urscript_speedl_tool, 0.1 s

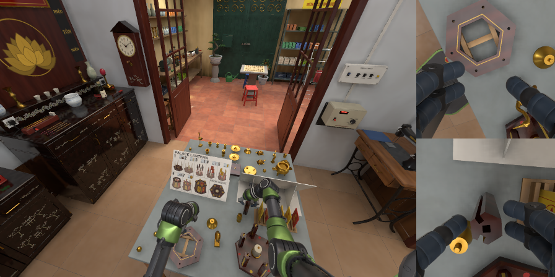R 240 921 535, 2 98 17, 100 0 -7, 35, tips 0 -27 145, 12 25 146, -12 26 146. L -94 769 346, -13 99 6, 65 4 76, 40, tips 0 29 146, 12 -28 146, -12 -28 147. Base. Head -6 38. Camera 1841, 0 62 79, 100 0 0

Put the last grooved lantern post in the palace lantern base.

speedl(in_tool([0.000, 0.000, 0.000, 0.00, 0.00, 0.00]), a=5) # right
rq_move(199) # right
set_thumb([0.000, 0.025, 0.000]) # right
set_index([0.000, -0.019, 0.000]) # right
set_middle([0.000, -0.019, 0.000]) # right
speedl(in_tool([0.000, 0.000, 0.000, 0.00, 0.00, 0.00]), a=5) # left
rq_move(175) # left
set_thumb([0.000, 0.000, 0.000]) # left
set_index([0.000, 0.000, 0.000]) # left
set_middle([0.000, 0.000, 0.000]) # left
set_base([0.000, 0.000, 0.00])
set_head([0.00, 0.00])
